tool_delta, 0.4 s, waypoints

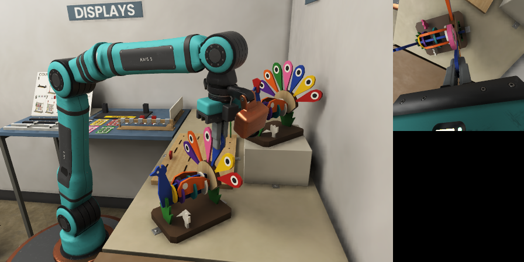R 47 273 642, -5 99 9, 84 -1 54, 6. Camera 1351, -1 35 94, 100 4 0

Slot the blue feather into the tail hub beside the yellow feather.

R503501511501501500494
